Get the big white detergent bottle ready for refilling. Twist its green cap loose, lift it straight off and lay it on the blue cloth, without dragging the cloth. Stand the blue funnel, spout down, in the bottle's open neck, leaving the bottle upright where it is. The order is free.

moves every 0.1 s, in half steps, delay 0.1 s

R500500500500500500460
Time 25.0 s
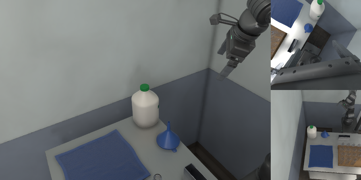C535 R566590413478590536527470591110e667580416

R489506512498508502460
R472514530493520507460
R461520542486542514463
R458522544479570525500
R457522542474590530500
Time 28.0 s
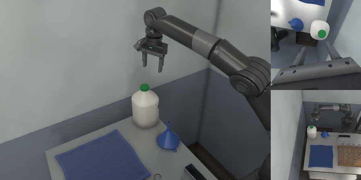C535 R513622470495600508424492564069e586593398

R472534532490606501500
R472536528492606499500
R473544526492604499500e453548527
R475554526492602499500e456546520
R478558519496582499500
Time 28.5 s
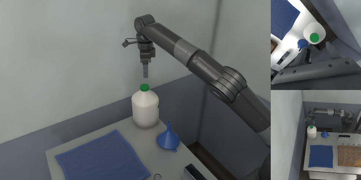C535 R505633478499600502511498599069e572605407

R488558512498552498500
R495542505498526500500
hold
R500502500
hold
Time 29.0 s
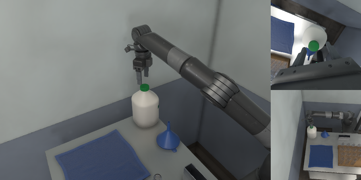C535 R503644480500600500544500590069e567611407

hold
R503504494
R506512483
R505524479
R504534483
R503534492
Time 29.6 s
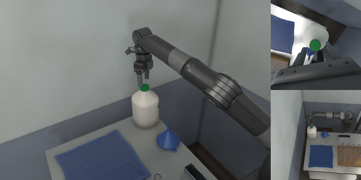C535 R503647477499600500544500590069e568609403

R502528498
R500518500
hold
hold
hold
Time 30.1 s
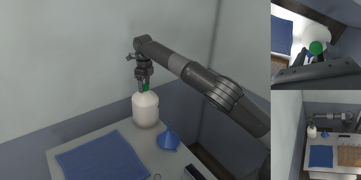C535 R504653476499600500544500590069e567609400

hold
R500500500500500500460
R500500500500500500460
R500500500500500500460
hold
R502498500500500500460
R502498500500500500460
R500498500500500500460
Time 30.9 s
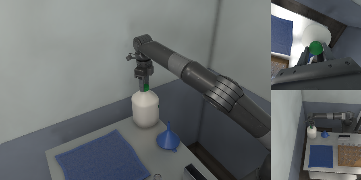C535 R504653476499600500544500590045e567609400

R500500500500500500490
R500502500500500500490
R500512500500500500490
R500524500
R500532500
R500540500500498498500
R500540500500484498500
R500540500500466498500
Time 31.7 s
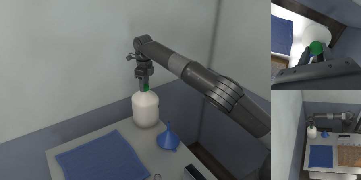C535 R504653476499600500543500590044e567609400

R500540500500446500500e499500494
R500540500500432500500
R500540500500418500500
R500536500500406500500
R500532500502398500500
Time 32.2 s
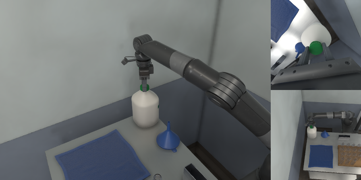C535 R504653476500600500488500599044e569607401

R500526500500394500500
R500520500500392502500e513488506
R500516502502392502500
R500516502500392502500
R500516502501390504500
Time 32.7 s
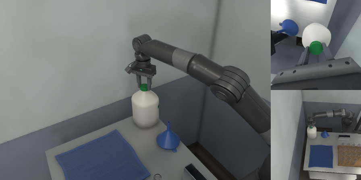C535 R504653476501600500411501546044e574604404

R500516502501390504500
R498516502501390504500
R498516502499392504500e516488510
R498514502499392504500e514490510
R498514502499390504500e516490514
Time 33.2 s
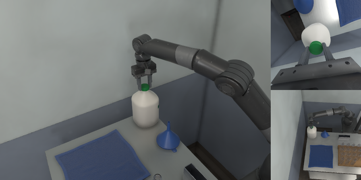C535 R504653476502600501414502450044e578600408

R498514502497390505500
R496514503497390505500
R496514501494390503500
R496514501494390503500
R496514501494392503500
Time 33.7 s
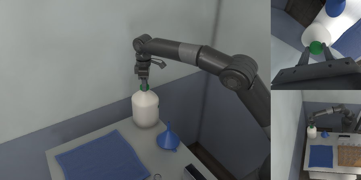C535 R505652476501600502497502400044e583598412

R496514499494392501500e506500517
R496514499496390501500
R496510499496390499500
R496506499496390499500
R498502498496390499500
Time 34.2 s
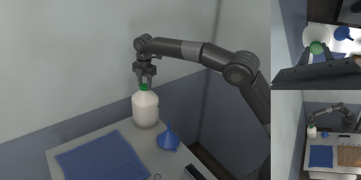C535 R504652477499600502583502444044e586596416

R497498496498396498500
R498494498498416498500
R500490498500440500500
R500494498500468500500e500500498
hold
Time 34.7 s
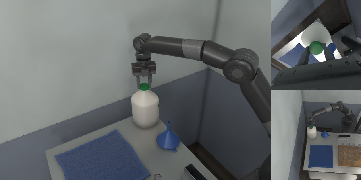C535 R504652476499600500599501516044e589596421

hold
R500494498500496498500
R500498498500478498500
R502502498500456498500
R502502500500438498500
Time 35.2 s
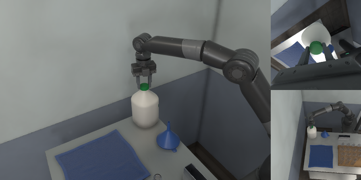C535 R504652476500600501596500528044e588597421

R502500500498432500500
R502494500498436500500
R502490500500446500500
R502490500502466500500
hold
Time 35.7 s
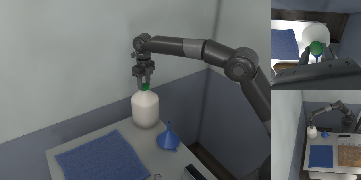C535 R504652476500600499567501574044e590597424

hold
hold
R502490502502516498500
R500490502502532498500
R500490500502542500500
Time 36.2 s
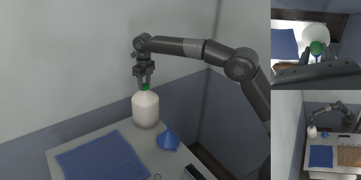C535 R504652476500600500571500570044e590597424

R502492500502542500500
R502490500500528498500
hold
hold
hold
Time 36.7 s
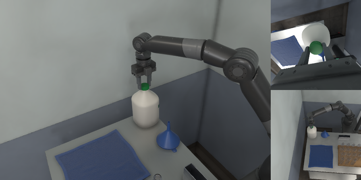C535 R504652476500600499586501551044e589597423

R500492498502500500518
hold
hold
hold
R500502500
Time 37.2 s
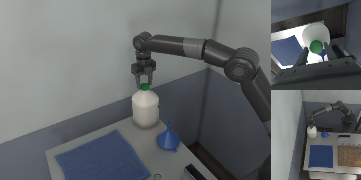C535 R504650476499600500586500551059e590596423

hold
R500502500500514500500
R500504500500538500500e492502489
R500504500500564500500e490502485
R500504500500590498500e488502486
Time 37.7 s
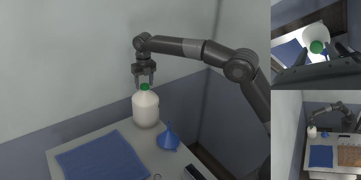C535 R504651476500600500594500533062e589596422

R502504502498604498500e488502486
R500502500498608500500
R500500500500610500500
R500500500500610498500
R500500500500610498500
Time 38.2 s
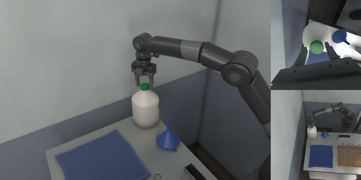C535 R504652476500600500580500441062e586597418

R500500500500610498500
R500500498500610498500
R502502502500610500500e485506480
R500500500500608500500
R500500500500608500500
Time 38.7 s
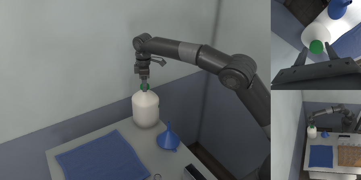C535 R504652476500600500491500400062e583598414

R500500500500610498500
R500500500498610498500
R500500500500596500500
R502498502500576500500e488506486
R500498500500548500500
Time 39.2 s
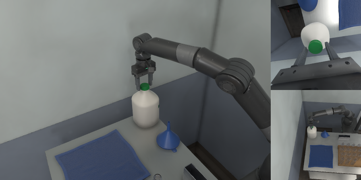C535 R504652476500600500414500450062e580600410

R500500500500520500500
hold
R500500500500500500500
hold
R500500500
R500500500500500500460
R500500500500500500460
R500500500500500500460
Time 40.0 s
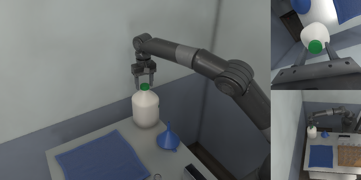C535 R504652476500600500407500464062e578601409

R500500500500500500460
R500500500500500500460
R498498498500500500460
R498498498500500500490
R498498498500500500490
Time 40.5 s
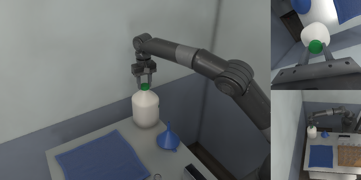C535 R504652477500600500407500464043e578601409

R500504498500496500490
R500510498500490500500
R500516498500472500500
R500512498500450500500
R500512498500426500500
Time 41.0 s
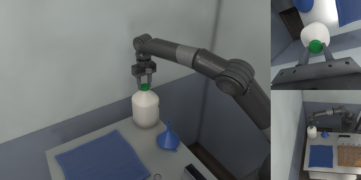C535 R504652476500600500413500451043e579600409

R500510498500406500500
R500510498500394500500
R500510498500388500500e510494511
R500510498500388502500e511494509
R500508498500388502500
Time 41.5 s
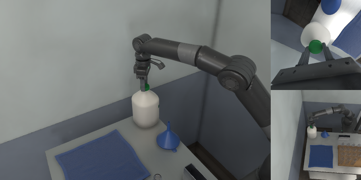C535 R504652476500600500486500401043e582599413

R502508498500388502500
R502508498500390500500
R502508498500390500500
R502508498500388502500
R502506498500390502500e513494508
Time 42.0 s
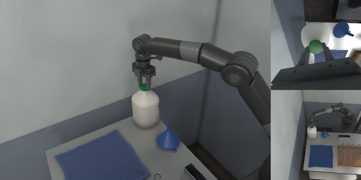C535 R504653475501600500577500436043e585597417

R502504500500394502500e511496509
R502502500500406502500e510496511
R502498500498426502500
R500492500500450500500
R500486500500474500500
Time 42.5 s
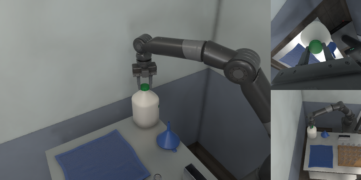C535 R504652475500600500599500513043e589596420

R500488500500490500500
R500492500
hold
hold
R500470500
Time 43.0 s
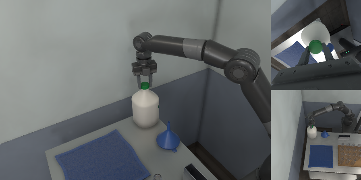C535 R504650475500600500598500521043e589596420

R497438494500504500500
R484418474500522500500
R469420450500544500500
R454446428500568498500
R446482417498584498500
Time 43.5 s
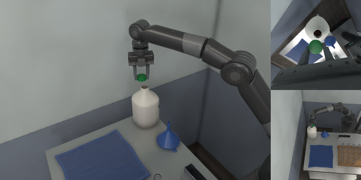C535 R501635470500600500600500504043e586598419

R443518411498590498500
R446536415500590500500
R447554421500590500500e473510449
R452564428500592500500e473512449
R456574431500592500500
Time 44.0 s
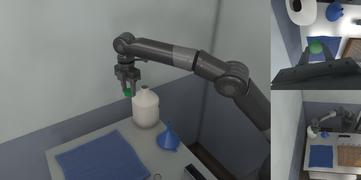C535 R485641445500600500565500424043e577602409

R461580439500592500500
R464584442500592500500
R467590448498592498500
R469594454498590500500
R472596457500590500500e472528457
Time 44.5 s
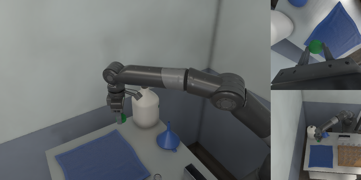C535 R475664430500600500485500401043e570606397

R474598459500590500500
R477600465500586500500
R480596472500566500500
R485590476500542500500
R490572487500520500500
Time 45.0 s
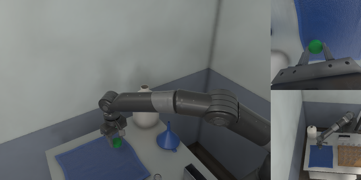C535 R469688421500600500426500432043e562615388

R495552493
R500534498
R500522498
R500510500
R500504500
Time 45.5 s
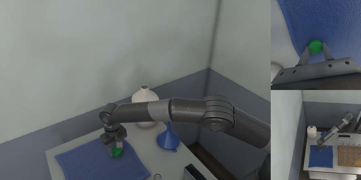C535 R467702419500600500421500439043e559619386

hold
hold
R500498500500500500515
hold
hold
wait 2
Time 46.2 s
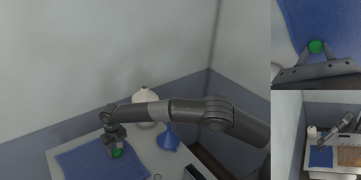C535 R467702419500600500421500439055e559619386

hold
R502496500
R502470500
R502440502498502502500e514482498
R516416510489514510500
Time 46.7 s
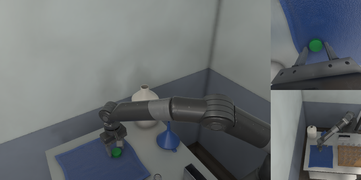C535 R467698419500600500421500439058e560618386

R529404518480528519500
R544406528471538524500
R550418527463540527500
R557428532459542526500
R561436534455542524500
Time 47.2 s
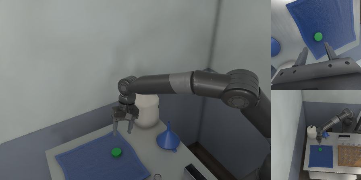C535 R476677424480596482410475464058e577600392

R568442537452540521500e583446533
R572446538450538519500
R576454538448536517500
R580462539447534513500
R584470537445530512500
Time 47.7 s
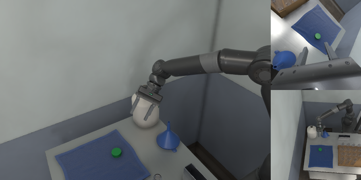C535 R497661435448572454415452521058e599586401

R586478537441526512500
R588490534439522511500
R587500532439520509500
R586514526438516507500e491510536
R584530521436512505500
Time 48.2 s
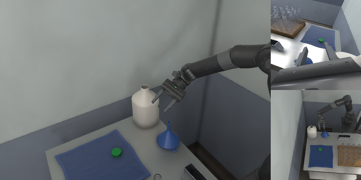C535 R521658444429535438429468563058e610582409

R572552508438508505500
R556570498442504504500
R527570488460500504500
R504556483480500501500
R496532486
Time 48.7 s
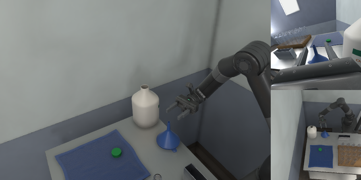C535 R535673444425501434434499575058e599591424

hold
hold
hold
R494510489500500500471
R487522476
R477532469
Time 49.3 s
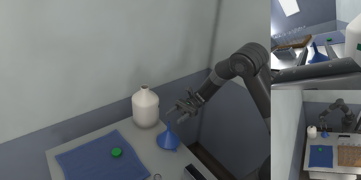C535 R534676442425500434434500575058e596594426

R474532469
R474526473
R481518480
R488508489
hold
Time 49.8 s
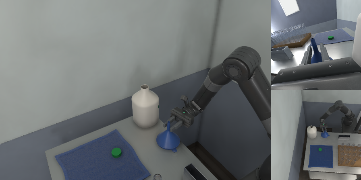C535 R528684435425500434434500575029e590597425

R500500500
hold
R502500500500500500497
R500500500500500500497
hold
R500498500
R500498500500500500497
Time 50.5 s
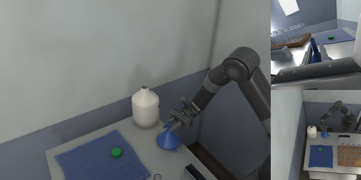C535 R527684434425500434434500575026e590597425

hold
R500500500500500500497
hold
R502500500500500500497
hold
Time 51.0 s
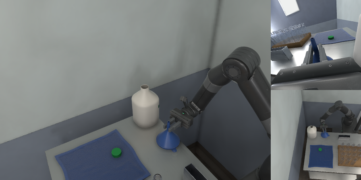C535 R527684434425500434434500575018e590597425

R500500500500500500497
hold
R500494500500500500497
R500470500500500500497
R502442498502500502497
R507412491514500512497
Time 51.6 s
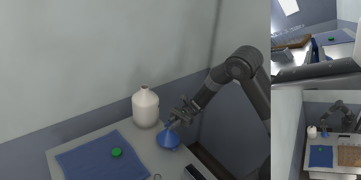C535 R527680434425500434434500575017e592595424

R508394485528498526497
R506394487549498546497
R501406494565500560497
R496412503572500565497
R491416509574500566497
